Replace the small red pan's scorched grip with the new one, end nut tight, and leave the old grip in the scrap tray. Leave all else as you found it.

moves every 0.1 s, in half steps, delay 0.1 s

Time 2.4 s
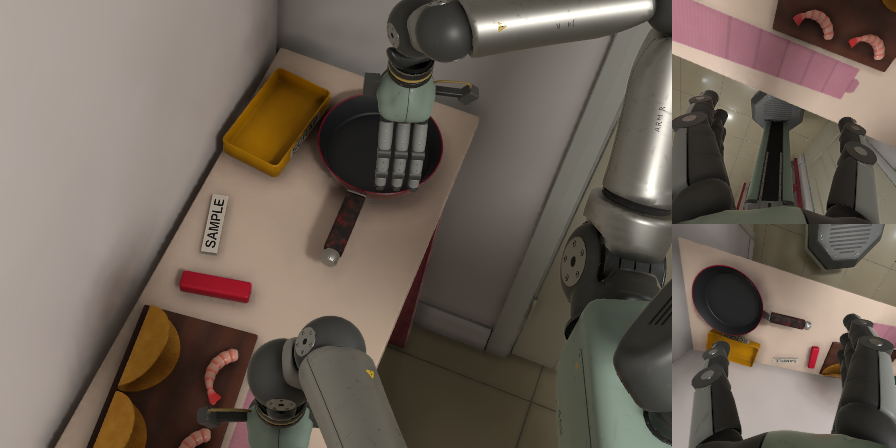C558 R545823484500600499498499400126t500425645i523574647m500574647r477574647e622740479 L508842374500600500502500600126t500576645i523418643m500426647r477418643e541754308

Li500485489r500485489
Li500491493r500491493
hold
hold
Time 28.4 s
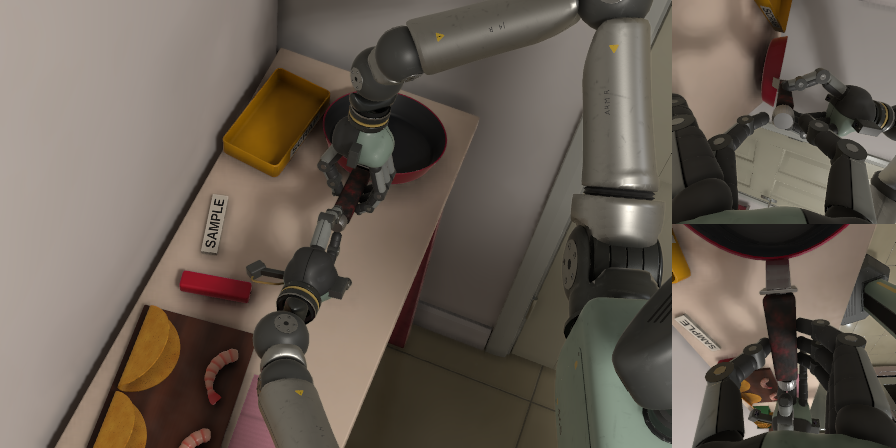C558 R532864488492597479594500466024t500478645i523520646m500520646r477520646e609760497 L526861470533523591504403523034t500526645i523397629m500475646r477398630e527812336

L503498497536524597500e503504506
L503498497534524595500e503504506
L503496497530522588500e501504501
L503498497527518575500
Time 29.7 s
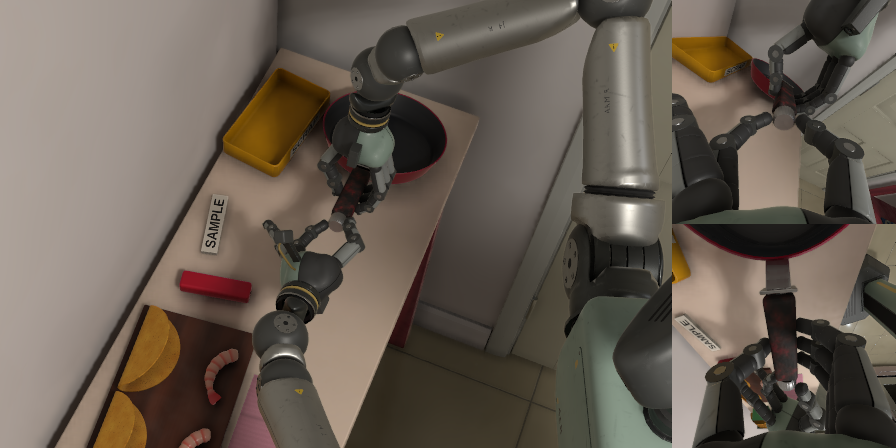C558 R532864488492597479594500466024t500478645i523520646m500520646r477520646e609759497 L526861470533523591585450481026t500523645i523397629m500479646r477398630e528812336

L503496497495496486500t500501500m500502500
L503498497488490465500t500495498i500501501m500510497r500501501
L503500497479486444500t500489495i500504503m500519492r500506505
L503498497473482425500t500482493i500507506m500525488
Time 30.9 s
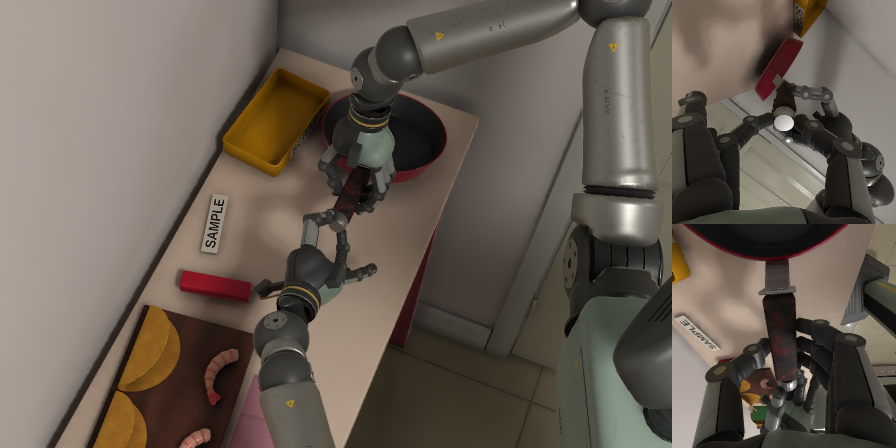C558 R532864488492597478594500466024t500478645i523520646m500520646r477520646e609759497 L526861470533523592445426538021t500520644i523412640m500482646r477413641e528828330

L503496497468478408500i500506503r500503502
L503498497468476408500
L503498497467476406500i500505502
L502496496467478409500i500505502r500500499
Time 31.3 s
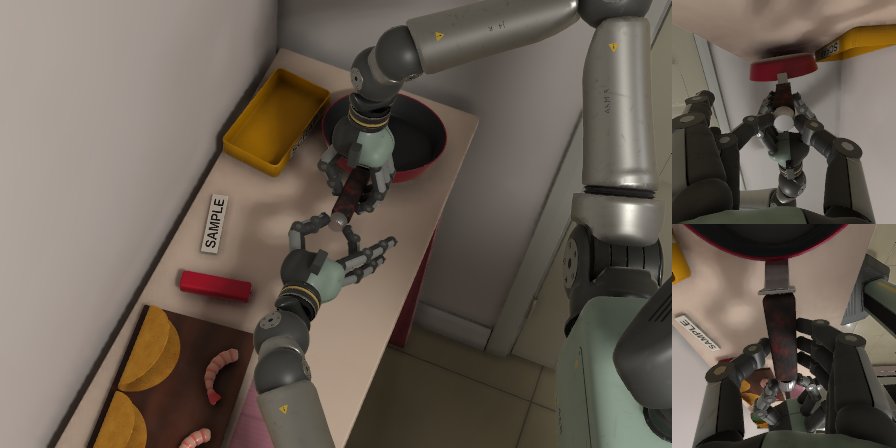C558 R532864488492597478594500466024t500478645i523520646m500520646r477520646e609759497 L526861470533523592407492536021t500520644i523418643m500482646r477416643e531836331

L500498497467478409500
L501498499467476406500r500501500
L503498497467476409500r500504502
L503498497467476409500r500506503e515522516
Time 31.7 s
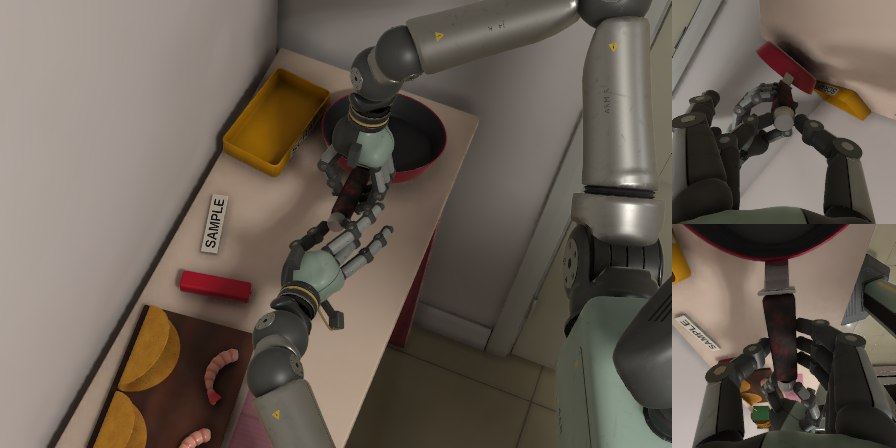C558 R532864488492597479594500466024t500478645i523520646m500520646r477520646e609759497 L526861469533523592422562513021t500520644i523422645m500482646r477417643e535843334

L503498497466476405500
L503496497466476407500
L501496499466476407500
L503498497468476408500
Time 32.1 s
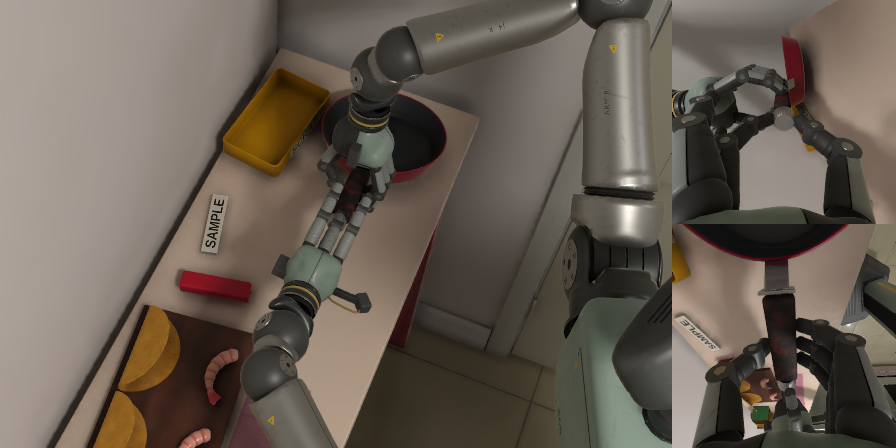C558 R532864488492597479594500466024t500478645i523520646m500520646r477520646e609760497 L526861469533523591483597481021t500520644i523422645m500482646r477422645e539849337

L502498496468476408500e511506512
L502498496467476409500e498494504
L502498496466476407500e497494503
L502498496467476406500e498496504
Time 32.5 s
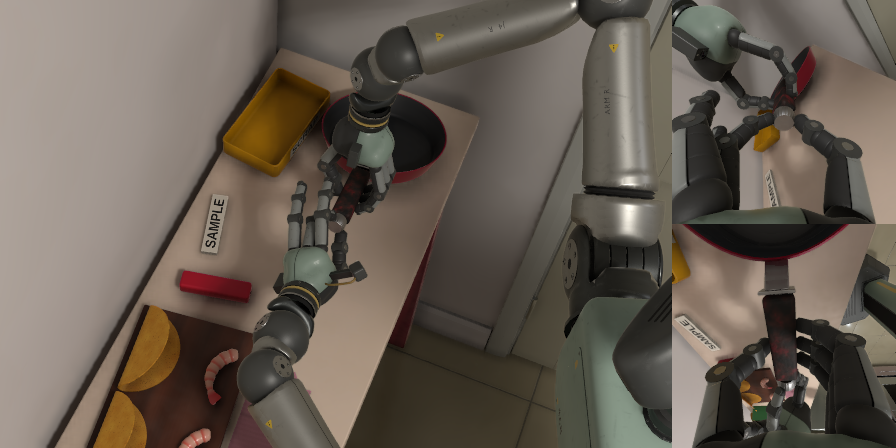C558 R532864488492597479594500466024t500478645i523520646m500520646r477520646e609760497 L526861469533523592553576462021t500520644i523422645m500482646r477422645e541851339

L503498497467476406500e498496504
L503498497467476406500e500498506
L502498496468476408500e500498503
L502496496467476406500e500496503
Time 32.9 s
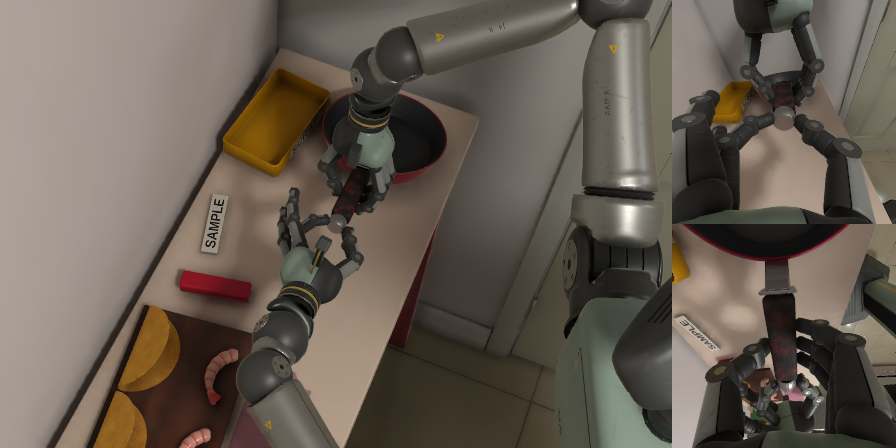C558 R532865488492597479594500466024t500478645i523520646m500520646r477520646e609760497 L526861469533523591593511464021t500520644i523422645m500482646r477422645e541851339

L502496493466476407500
L503498495471478419500
L504498496477482432500e509506513
L503498497485490460500
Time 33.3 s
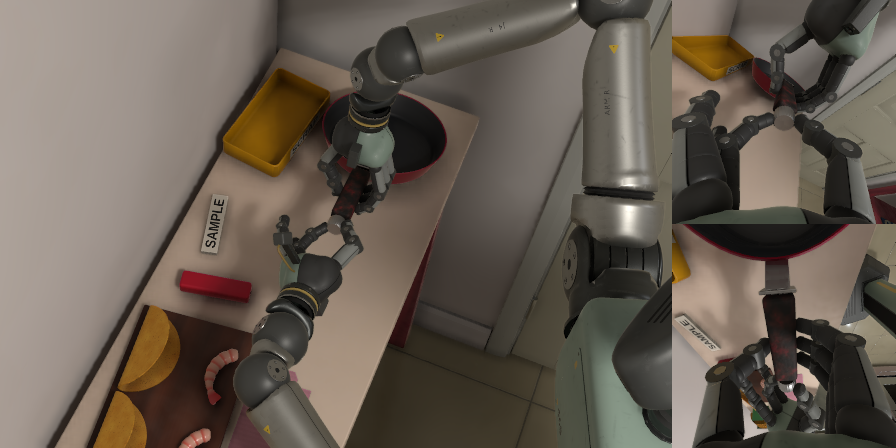C558 R532864488492597479594500466024t500478645i523520646m500520646r477520646e609760497 L526861469533523592582445485021t500520644i523422645m500482646r477422645e543853341

hold
hold
hold
L502496493
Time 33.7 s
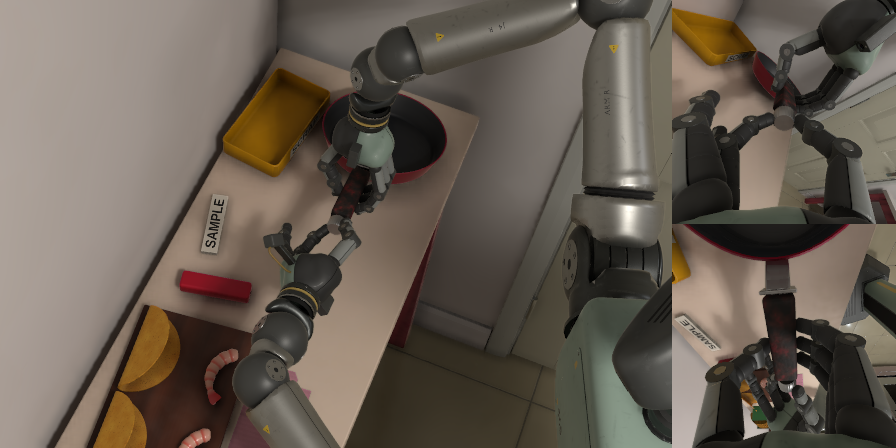C558 R532864488492597479594500466024t500478645i523520646m500520646r477520646e609760497 L526861469533523591575435489021t500520644i523422645m500482646r477422645e544853341

L501494489
hold
hold
hold
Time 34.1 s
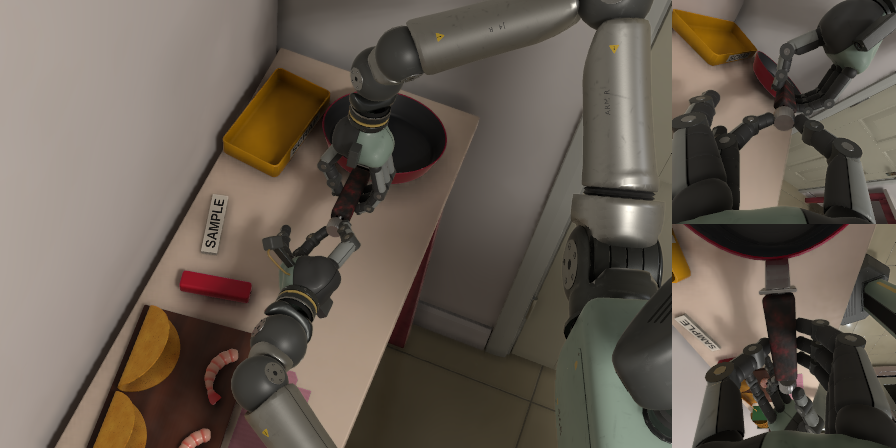C558 R532864488492597479594500466024t500478645i523520646m500520646r477520646e609760497 L525861467533523591576435489021t500520644i523422645m500482646r477422645e543853340

hold
hold
hold
L503496497
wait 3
L498494486
L493492471
L484486450
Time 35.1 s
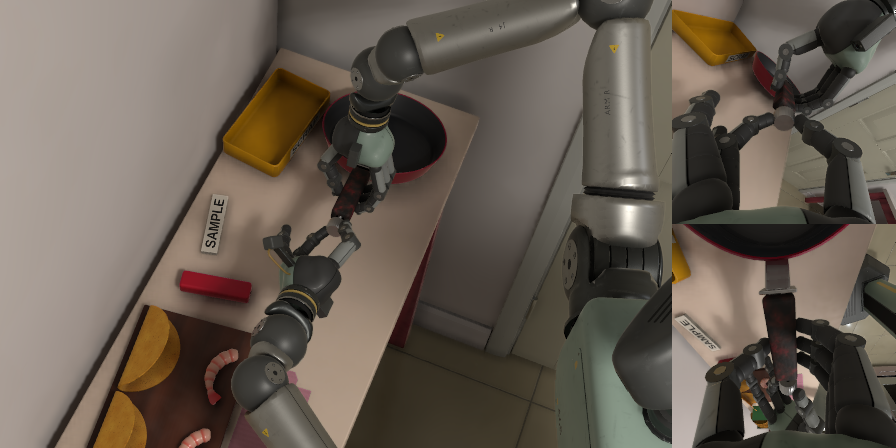C558 R532864488492597478594500466024t500478645i523520646m500520646r477520646e609760497 L525860467533523591576436489021t500520644i523422645m500482646r477422645e543853340

R502498496 L477480429501500499500
R500508492504500499500 L471480411
R499520487510500496500 L469482405
R497536481516500494500 L466482402e481498434
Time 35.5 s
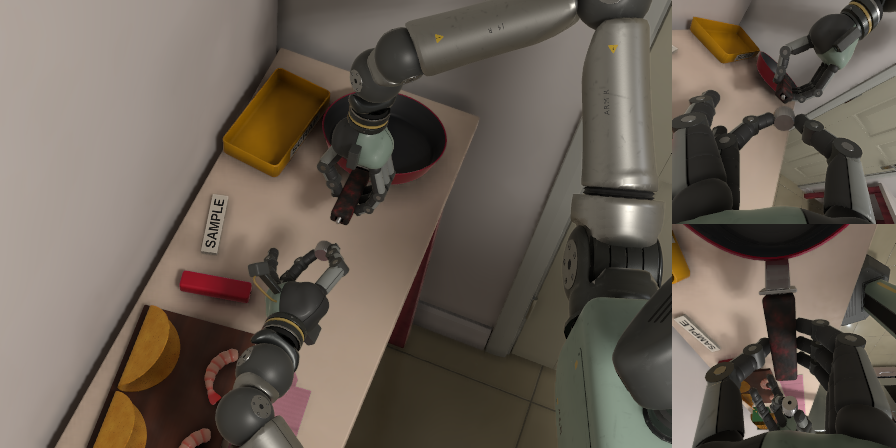C558 R532865488492598480594500466024t500478645i523520646m500520646r477520646e608760497 L520857452533523592575435489021t500520644i523422645m500482646r477422645e541857329

R494544478520500493500 L467482403
R495544480520500493500 L470484409
R495538480519500494500 L472486418
R493524468511500498500 L482488441
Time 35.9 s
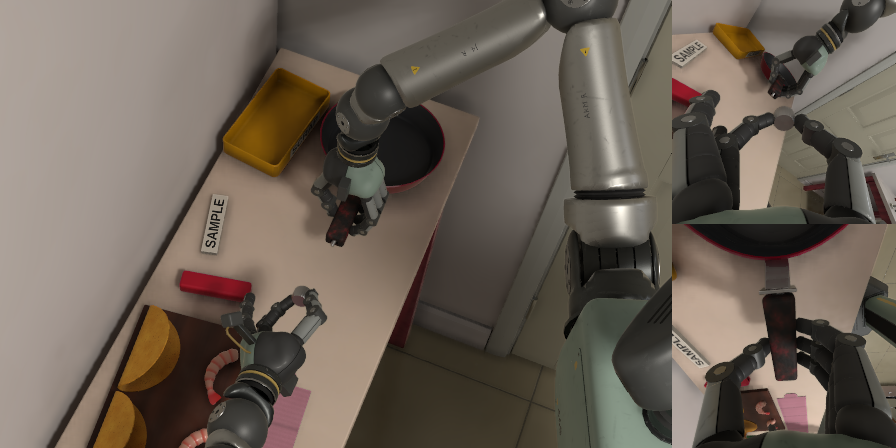C558 R531875484498600494594500466024t500478645i523520646m500520646r477520646e596760496 L512854431533523592575435489021t500520644i523422645m500482646r477422645e538857314

R488510454506500500500 L489490464
R482500444 L498494483
R478498434
R478498431
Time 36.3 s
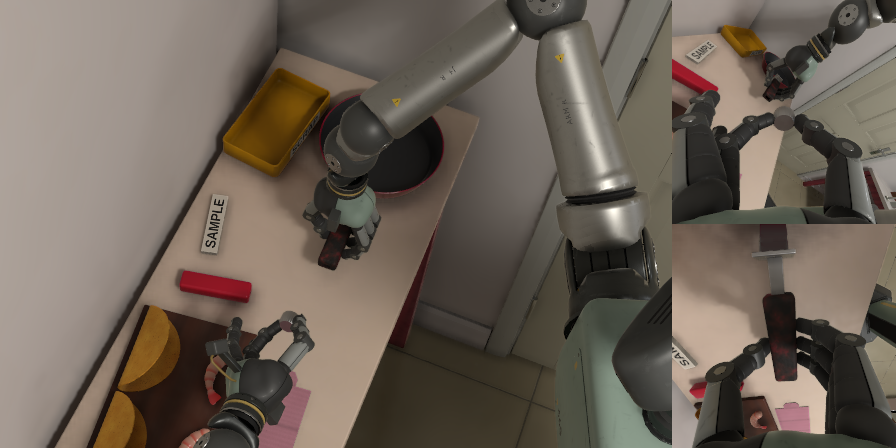C558 R528879475500600500594500466024t500478645i523520646m500520646r477520646e586760493 L509852422533523592575435489021t500520644i523422645m500482646r477422645e537856309

R478498431
R478496431e452506476
R480496435e454514482
R483498448e462518491
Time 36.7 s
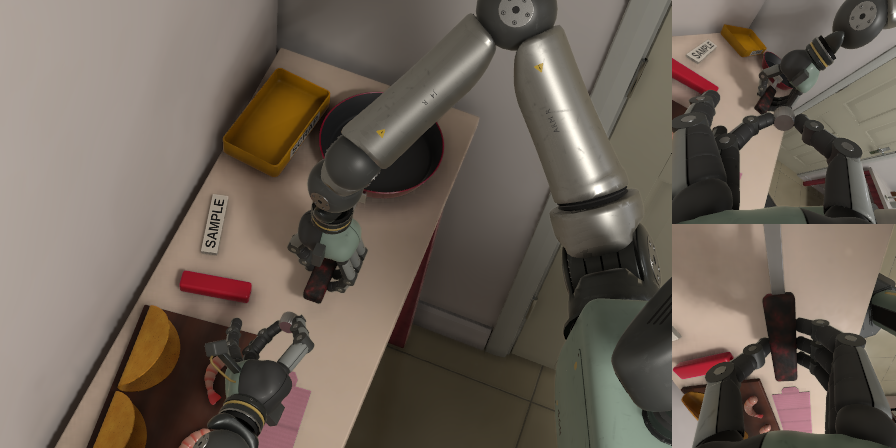C558 R522879460500600500594500466024t500478645i523520646m500520646r477520646e576759487 L509852422533523591575435489021t500520644i523422645m500482646r477422645e537856309

R489498464e473520497
R497498481e486516499
Re494508500
hold
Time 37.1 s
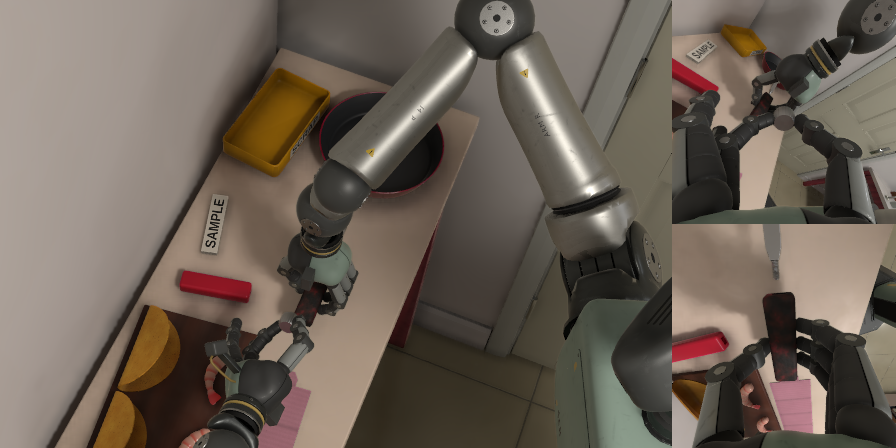C558 R519879452500600500594500466024t500478645i523520646m500520646r477520646e571762486 L509852422533523591575435489021t500520644i523422645m500482646r477422645e537856309

hold
hold
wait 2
L500500497
R503496497
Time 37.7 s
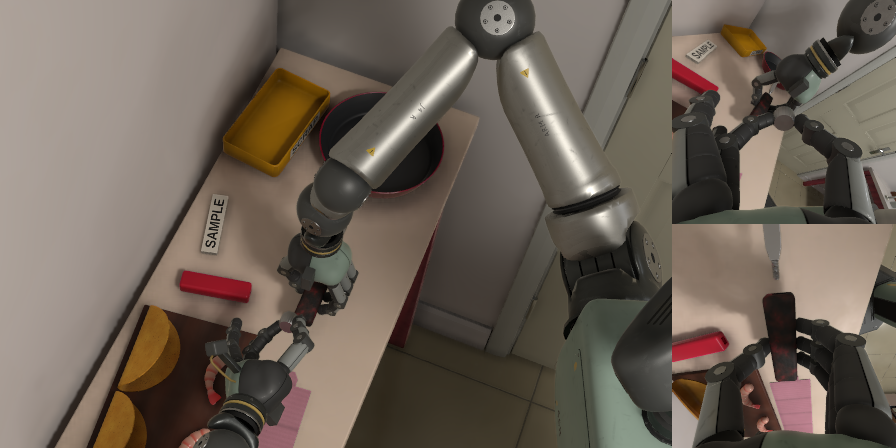C558 R519879452500600499594500466024t500478645i523520646m500520646r477520646e571762487 L509852422533523591575435489021t500520644i523422645m500482646r477422645e537856309

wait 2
Rt500526489i500486495m500486495r500485495
R501492499
R500480497
R500462500
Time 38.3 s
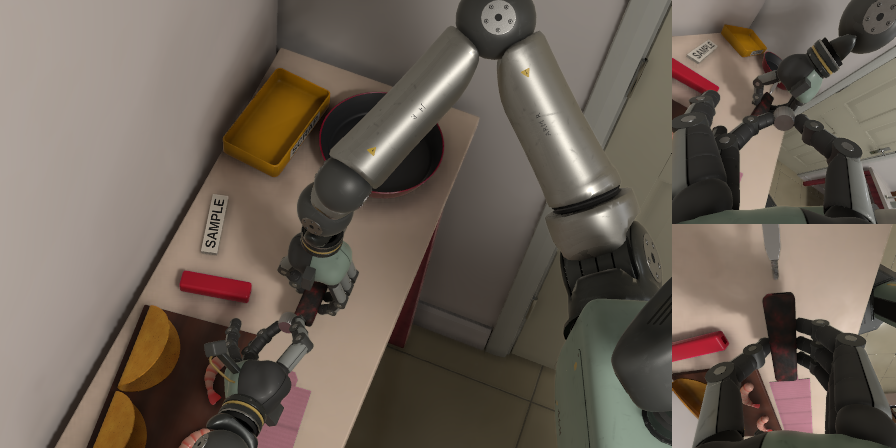C558 R519879452499600499594500466024t500478645i523520646m500520646r477520646e571762487 L508852422533523591575435489021t500520644i523422645m500482646r477422645e537856309

R500442508
R495442537500502500500
R489462577501504499500
R484484605501504499500
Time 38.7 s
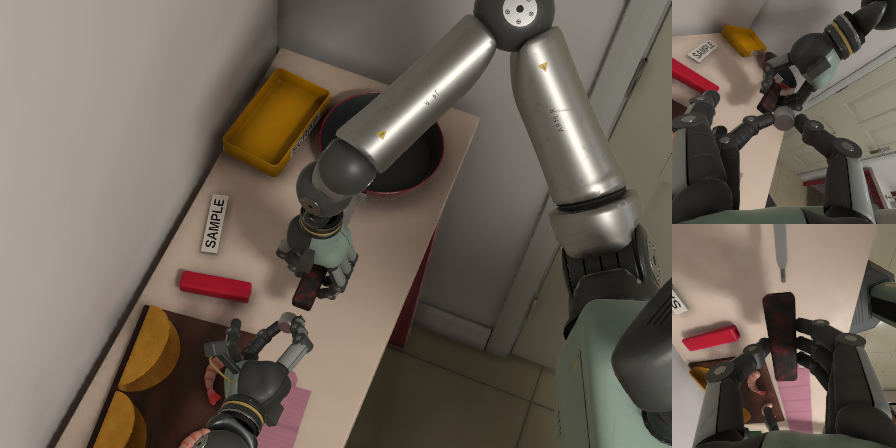C558 R518868456499600499594500465024t500478645i523520646m500520646r477520646e577758487 L509852422533523592575435489021t500520644i523422645m500482646r477422645e537856309

R481494614500506500500
R482496612500506500500
R484496614501506499500
R482496609503506500500
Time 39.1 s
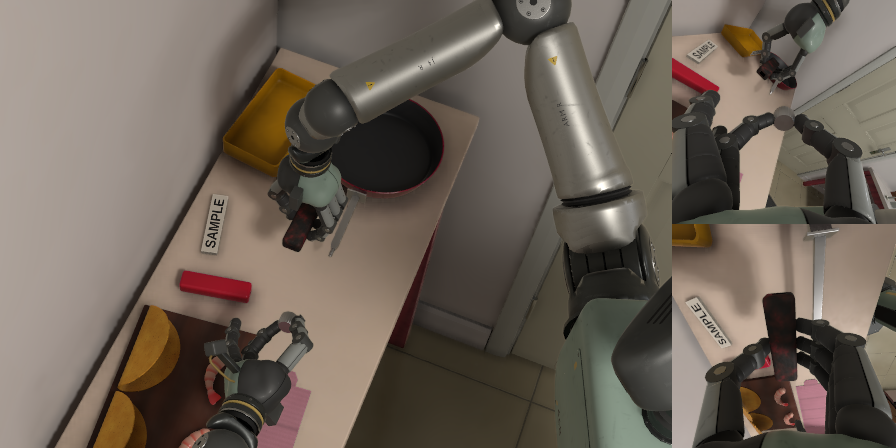C558 R514867481500600499592499462024t500478645i523520646m500520646r477520646e583761492 L508852422533523591575435489021t500520644i523422645m500482646r477422645e537856309

R482496612501506501500
R484498611501506501500
R484498611501506501500
R482500609503506500500
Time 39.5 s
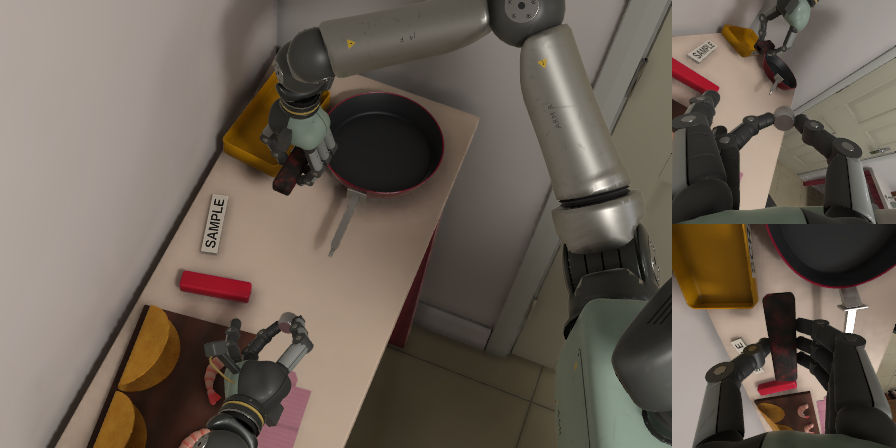C558 R510867506500600499590500457024t500478645i523520646m500520646r477520646e580763493 L508852422533523592575435489021t500520644i523422645m500482646r477422645e537856309

R484508605501504499500
R485518594500504500500
R487528579501504501500 L503498497
R491530562
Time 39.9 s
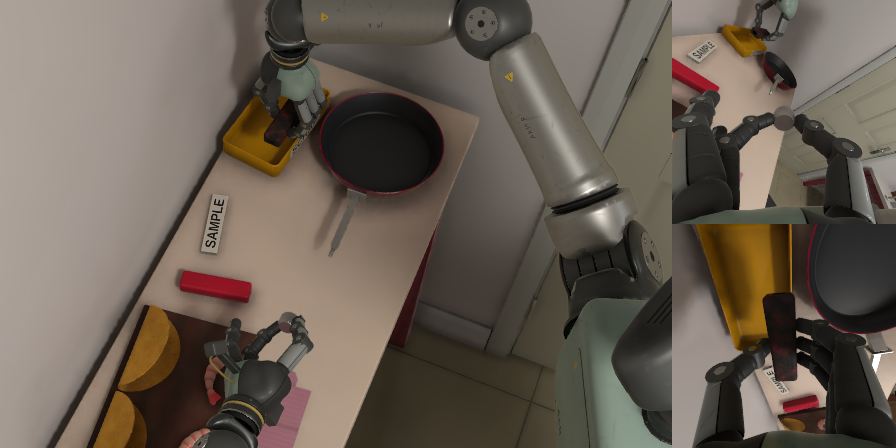C558 R506869529501600499589499454024t500478645i523520646m500520646r477520646e570770491 L508852422533523592575435489021t500520644i523422645m500482646r477422645e537856309

R495520537503502500500
R499508517
hold
R503498497
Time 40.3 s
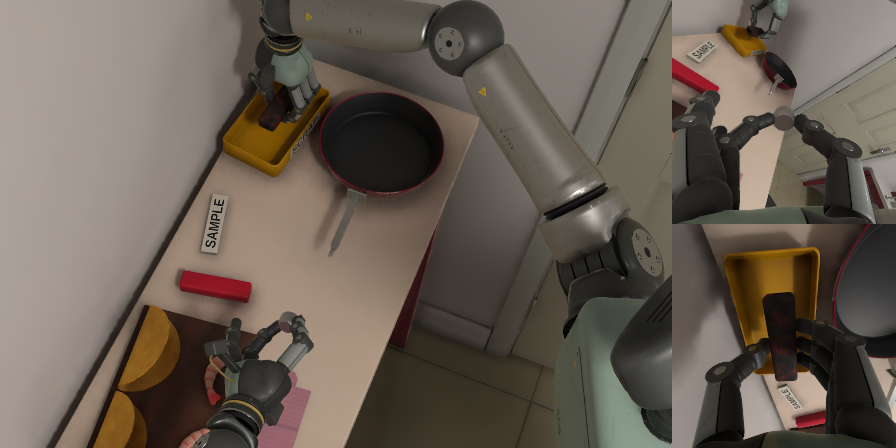C558 R505875540501600500588499453024t500478645i523520646m500520646r477520646e564777491 L509852422533523591575435489021t500520644i523422645m500482646r477422645e537857309

hold
hold
R501506499
R499518499500502500500
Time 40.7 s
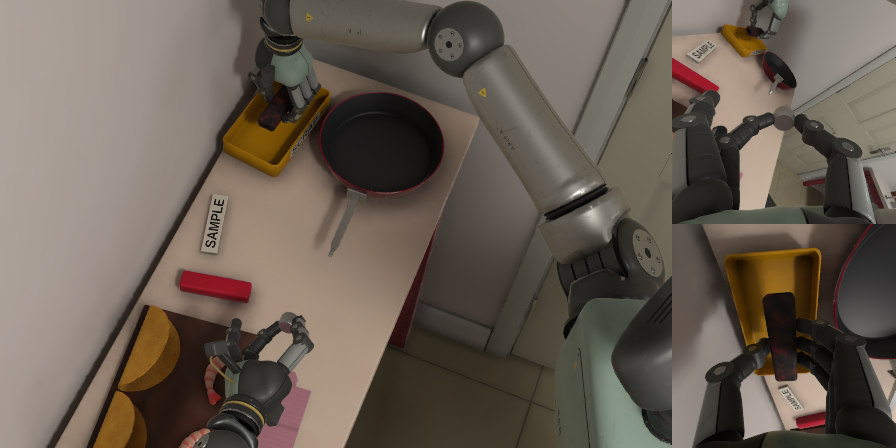C558 R504875540500600500588500453024t500478645i523520646m500520646r477520646e564777491 L509852422533523591575435489021t500520644i523422645m500482646r477422645e537856309

R497534500
R496546501501502501500
R497544500
R501534499
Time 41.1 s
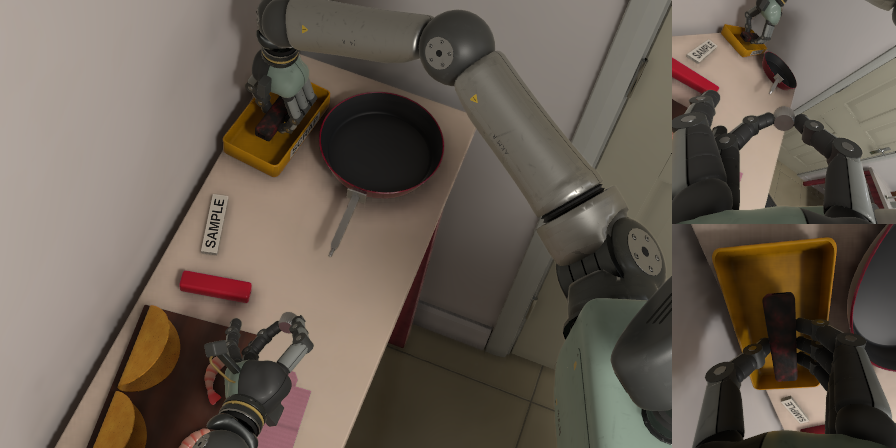C558 R503884540500600500588500452024t500478645i523520646m500520646r477520646e562782491 L508852422533523591575435489021t500520644i523422645m500482646r477422645e537856309

R502520496
R502512496
R503504497
hold
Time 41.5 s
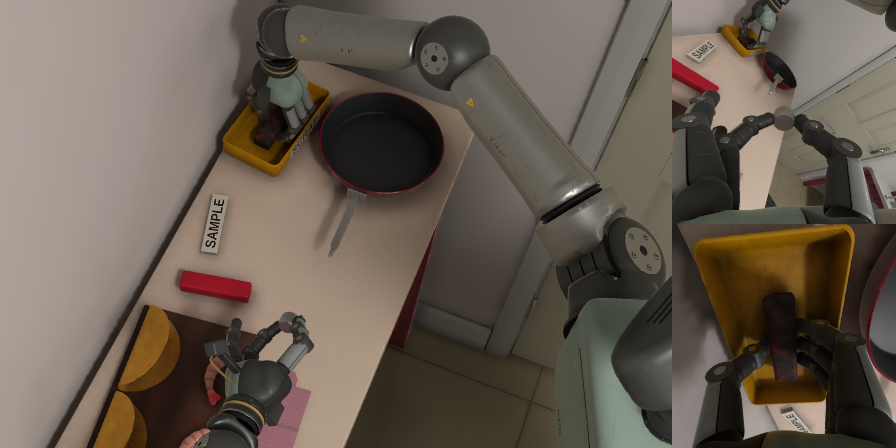C558 R503889540500600501588500452024t500478645i523520646m500520646r477520646e561785492 L509852422533523591575435489021t500520644i523422645m500482646r477422645e537856309

hold
R503498497t500521492i500489496m500489496r500489496
Rt500507498i500496499m500496499r500496499
Rt500499500i500501500m500501500r500501500
hold
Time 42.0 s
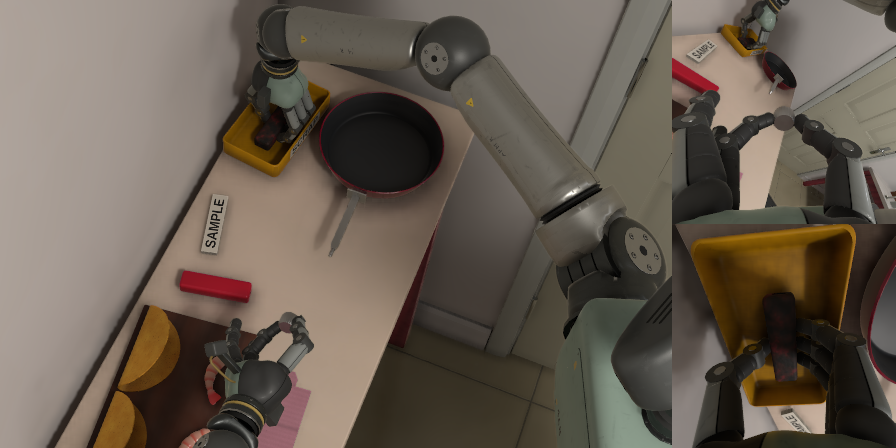C558 R503889540500600501588500452026t500477645i523520646m500521646r477521646e561786492 L509852422533523591575435489021t500520644i523422645m500482646r477422645e537856309

R503488497i500501500m500501500r500501500
R503476497t500500499i500501500m500501500
R503458497t500498500i500503500m500503500r500503500
R502446493500502500500t500497500
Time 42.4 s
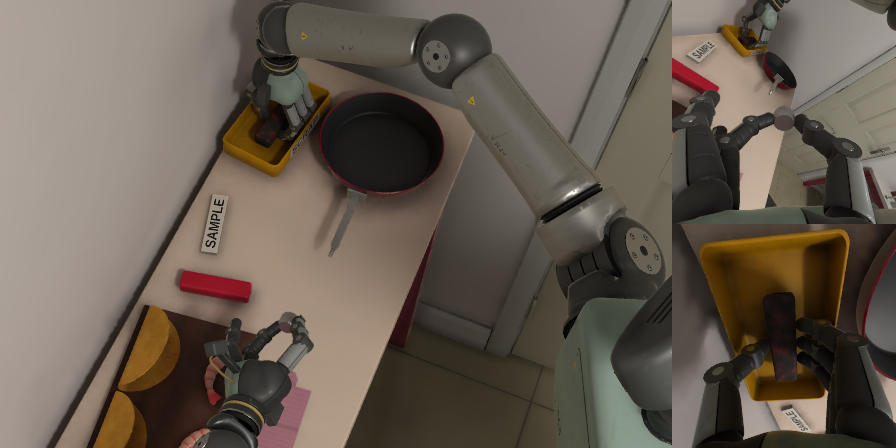C558 R503886540500600501588500452029t500475645i523522647m500522646r477522646e562784492 L509852422533523591575435489021t500520644i523422645m500482646r477422645e537856309

R496438469500514500500t500498500m500501500
R491442439500526500500e506468492
R481462410500536500500
R475486391500546500500m500501500
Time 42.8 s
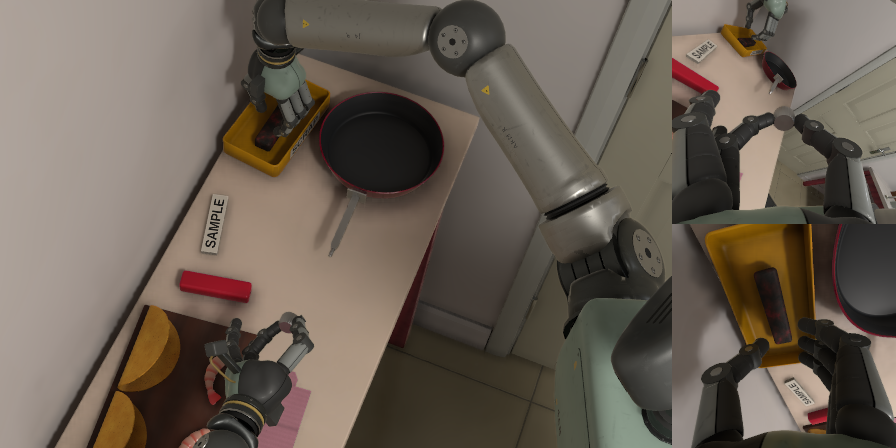C558 R501874531500600500580501440033t500473645i523524647m500524646r477525646e565777491 L509852422533523591575435489021t500520644i523422645m500482646r477422645e537857309

R474496384500550500500
R473498382500550500500
R474498384499550501500
R475498385499550501500
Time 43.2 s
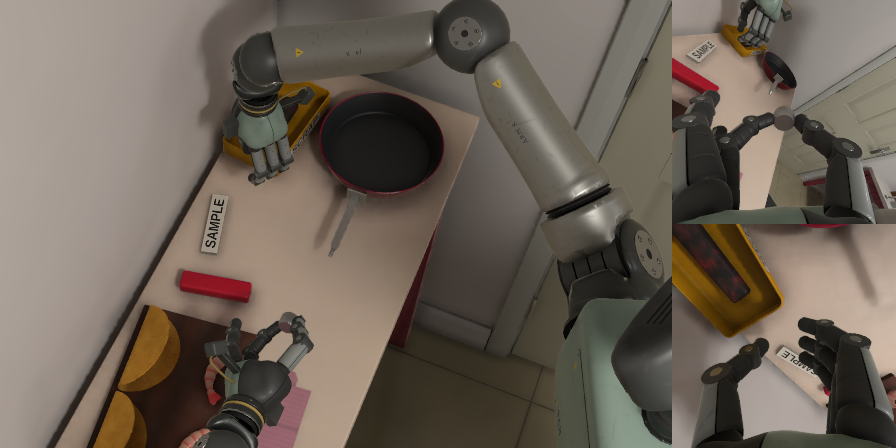C558 R494874506500600501553501415034t500473645i523525647m500525647r477525646e565773490 L509852422533523591575435489021t500520644i523422645m500482646r477422645e537856309

R474496384497550500500
R474498384499550499500
R473498385500550500500
R475500388499548501500e455514468
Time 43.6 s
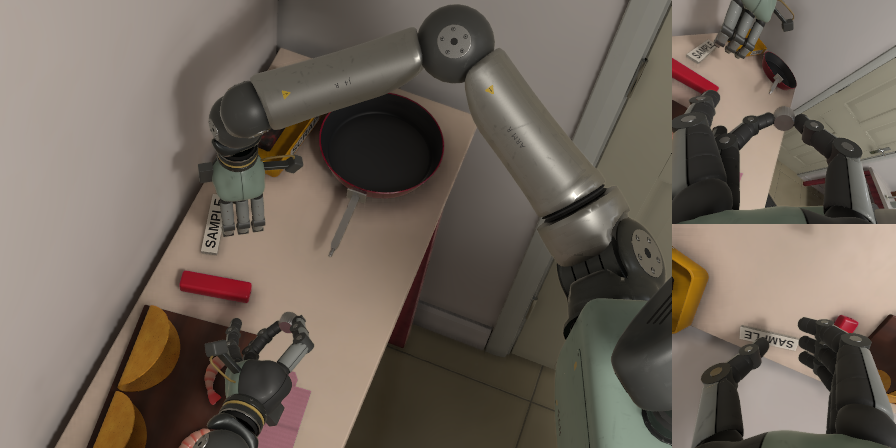C558 R488874481500600500517500401034t500473645i523525647m500525647r477525646e560773485 L509852422533523591575435489021t500520644i523422645m500482646r477422645e537856309

R479508401499544501500
R483514421499536501500
R489512446500524500500
R493508466500514500500
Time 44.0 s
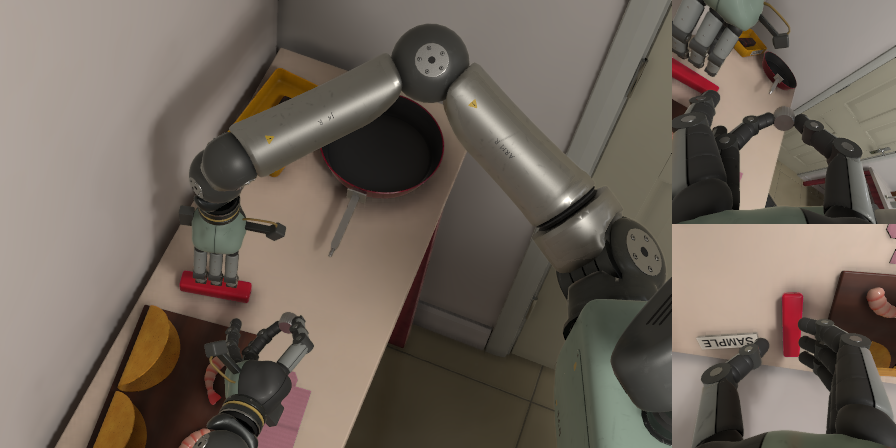C558 R483876461500600500487500401034t500473645i523525647m500525647r477525646e552775479 L509852422533523591575435489021t500520644i523422645m500482646r477422645e537856309

R498502483499508501500
R502498496499502501500
hold
hold
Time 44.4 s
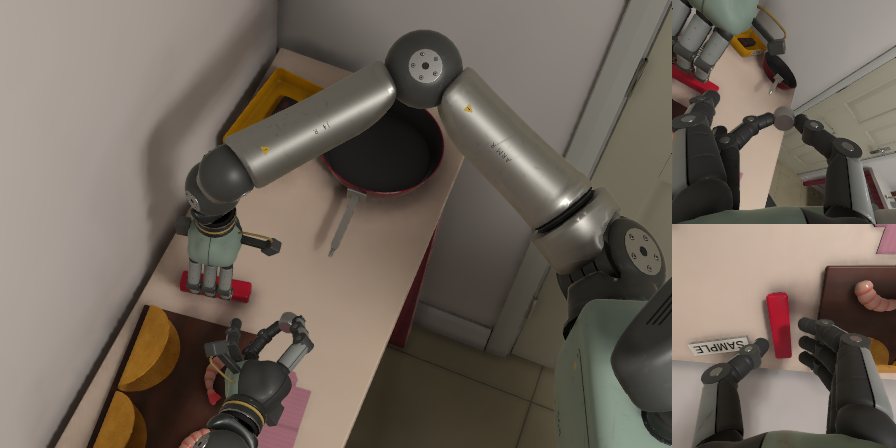C558 R482877458500600500482500402034t500473645i523525647m500525647r477525646e550776477 L509852422533523591575435489021t500520644i523422645m500482646r477422645e537856309

R500506500t500499500i500502500m500501500r500502500
R499518501t500495500i500505500m500505500r500505500
R500530503
R498534504
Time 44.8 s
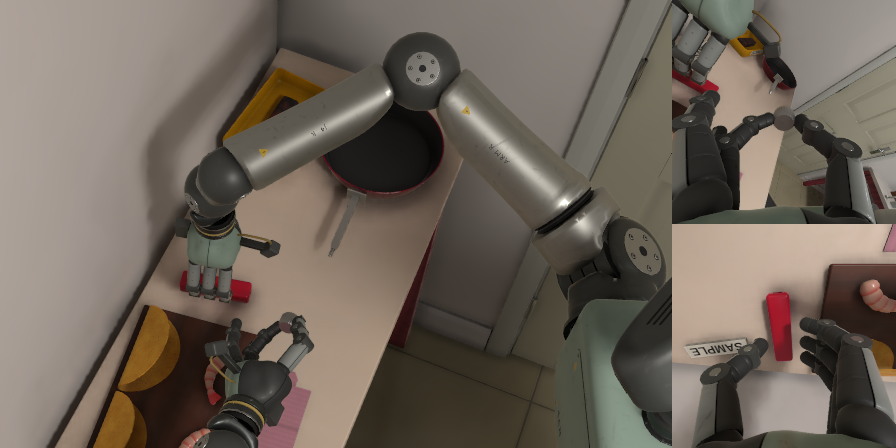C558 R482881459500600500482500402039t500471645i523527647m500527647r477528647e549777477 L509852422533523591575435489021t500520644i523422645m500482646r477422645e537856309

R500532503
R501528499
R503524497
R503518497
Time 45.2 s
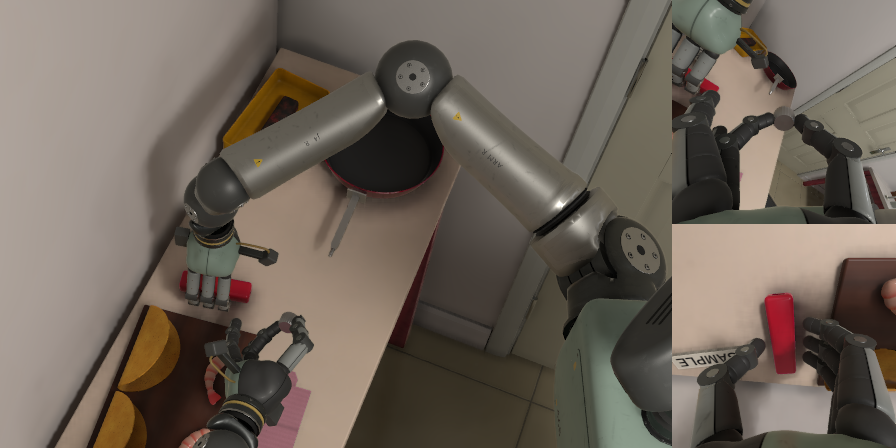C558 R481888459500600500482500402044t500468645i523529647m500530647r477530647e547781477 L509852422533523591575435489021t500520644i523422645m500482646r477422645e537856309

R501508499
R501502499
hold
hold
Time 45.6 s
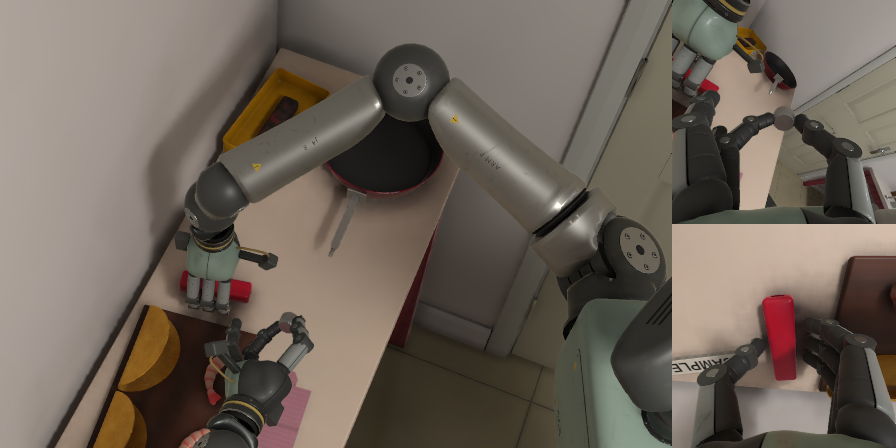C558 R481890459500600500482500402044t500468645i523529647m500530647r477530647e547782477 L509852422533523591575435489021t500520644i523422645m500482646r477422645e537856309

R503498500t500503500i500498500m500498500r500498500
R503500500t500506500i500495500m500495500r500495500
Ri500495500
Rt500506500i500495500m500495500r500495500
Rt500506500i500495500m500495500r500495500
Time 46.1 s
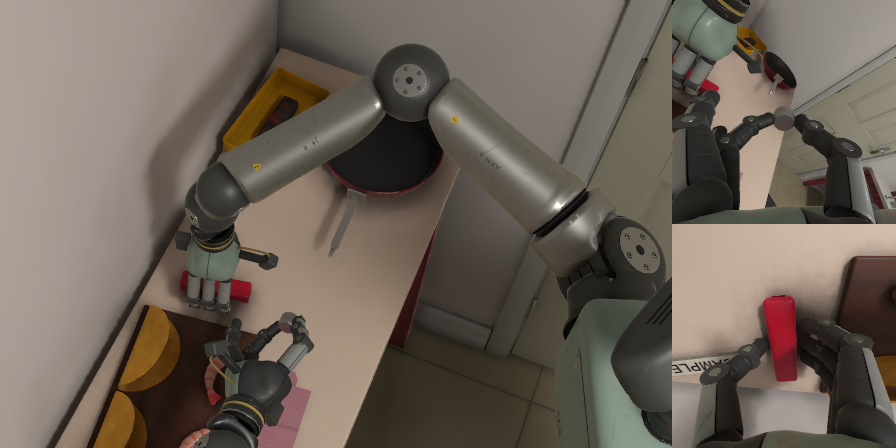C558 R481891460500600500482500402036t500472645i523526647m500526647r477526646e547783477 L509852422533523591575435489021t500520644i523422645m500482646r477422645e537856309

Rt500506500i500495500m500495500r500495500
Rt500506500i500495500m500495500r500495500
Rt500501499i500499500m500498500r500500499
Rt500511495i500495498m500495498r500495498
